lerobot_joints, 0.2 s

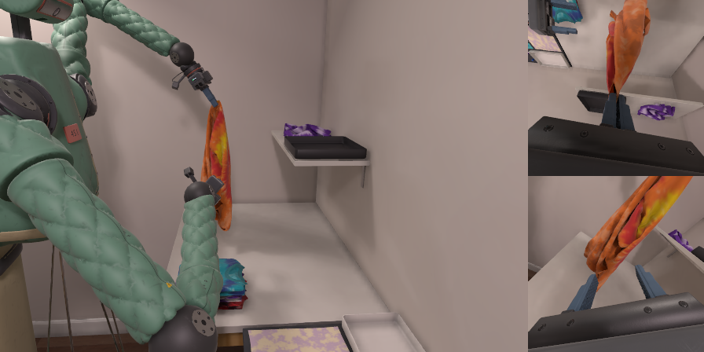R joints 43 29 -77 127 -155 29 -27, 507 218 1064, 23 95 -23, 65 2 76, 66. L joints 16 133 -15 141 105 -29 29, 532 406 1344, 55 -17 -82, 27 96 -2, 3. Torso joints 823. Base. Camera 442 -1033 1472, 19 94 -27, 98 -19 2
{"right_j1.pos": 42.9, "right_j2.pos": 28.8, "right_j3.pos": -76.8, "right_j4.pos": 127.2, "right_j5.pos": -154.9, "right_j6.pos": 29.3, "right_j7.pos": -26.6, "right_grip.pos": 60, "left_j1.pos": 15.7, "left_j2.pos": 132.9, "left_j3.pos": -14.9, "left_j4.pos": 141.1, "left_j5.pos": 105.1, "left_j6.pos": -29.4, "left_j7.pos": 28.5, "left_grip.pos": 2, "t1.pos": 823.3, "forward.pos": 0.0, "left.pos": 0.0, "turn_left.pos": 0.0}

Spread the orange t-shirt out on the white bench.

{"right_j1.pos": 39.8, "right_j2.pos": 26.7, "right_j3.pos": -74.7, "right_j4.pos": 126.2, "right_j5.pos": -157.7, "right_j6.pos": 28.8, "right_j7.pos": -35.3, "right_grip.pos": 60, "left_j1.pos": 15.5, "left_j2.pos": 133.0, "left_j3.pos": -14.9, "left_j4.pos": 141.1, "left_j5.pos": 104.9, "left_j6.pos": -29.3, "left_j7.pos": 28.8, "left_grip.pos": 0, "t1.pos": 824.1, "forward.pos": 0.1, "left.pos": 0.0, "turn_left.pos": 0.0}
